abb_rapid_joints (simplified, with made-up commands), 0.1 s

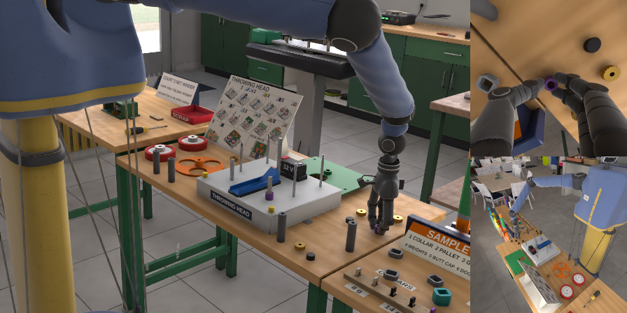R joints 80 62 -119 84 -52 -1 57, 681 -623 785, 0 0 -100, 56 83 0, 11, tips 0 -17 174, 15 18 177, -15 16 176. Torso joints 872. Base. Camera -515 -1518 1548, 55 75 -36, 81 -58 3
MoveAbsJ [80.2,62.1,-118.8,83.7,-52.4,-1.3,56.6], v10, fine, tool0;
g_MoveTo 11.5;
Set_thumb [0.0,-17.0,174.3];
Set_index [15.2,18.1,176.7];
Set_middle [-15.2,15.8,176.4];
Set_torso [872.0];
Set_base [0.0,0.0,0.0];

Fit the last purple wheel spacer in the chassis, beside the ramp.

MoveAbsJ [80.2,62.0,-118.8,83.7,-52.4,-1.3,56.6], v10, fine, tool0;
g_MoveTo 0.0;
Set_thumb [0.0,0.0,167.3];
Set_index [15.2,3.1,170.7];
Set_middle [-15.2,1.8,171.4];
